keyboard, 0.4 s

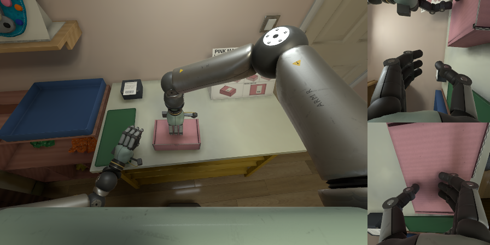R -36 621 408, 0 99 11, 2 11 -99, 39, tips 0 -29 145, 23 29 147, 0 28 147, -23 28 147. L -212 584 351, 39 -10 92, 2 99 10, 26, tips 0 23 145, 23 -21 146, 0 -21 146, -23 -21 147. Base. Head 0 55. Camera 710, 0 82 57, 100 0 0

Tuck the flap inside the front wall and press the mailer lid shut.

R> r1 w1 index 0 -1 -1 L> a28 r3 w89 k4 q11 x1
